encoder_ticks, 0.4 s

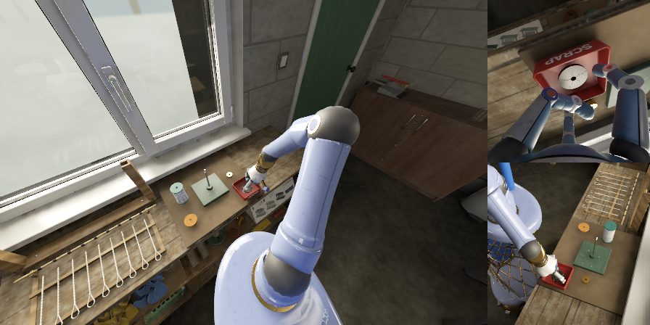R joints 46 34 32 120 -1 27 -81, 464 -66 47, 14 26 -96, 44 85 29, 68, tips 0 28 102, 42 24 147, -42 24 147. Torso joints 519. Base. Camera 16 125 743, 64 -22 -73, -32 -95 0
2573,2440,2409,3417,2037,2354,1123,68,0,28,102,42,24,147,-42,24,147,519,0,0,2048

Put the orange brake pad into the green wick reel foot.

2611,2401,2490,3443,2070,2391,1074,68,0,28,102,43,24,147,-42,25,147,519,0,0,2048
